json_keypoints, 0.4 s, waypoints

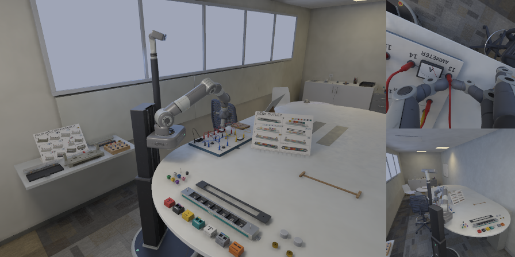R 382 608 53, 1 9 -100, 16 98 9, 4, tips 0 -17 158, 30 109 170, 0 11 160, -30 103 173. Base. Camera 686 -1408 798, -27 90 -35, 96 28 -2
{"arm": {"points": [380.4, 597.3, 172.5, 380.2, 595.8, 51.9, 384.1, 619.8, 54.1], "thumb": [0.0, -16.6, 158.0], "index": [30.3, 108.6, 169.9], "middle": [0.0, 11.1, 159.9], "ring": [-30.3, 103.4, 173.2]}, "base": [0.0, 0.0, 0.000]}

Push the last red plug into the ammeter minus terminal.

{"arm": {"points": [381.1, 597.9, 167.5, 381.0, 598.3, 47.1, 384.2, 618.0, 48.8], "thumb": [0.0, -9.1, 153.7], "index": [30.3, 112.1, 167.4], "middle": [0.0, 0.8, 153.7], "ring": [-30.3, 109.4, 169.7]}}
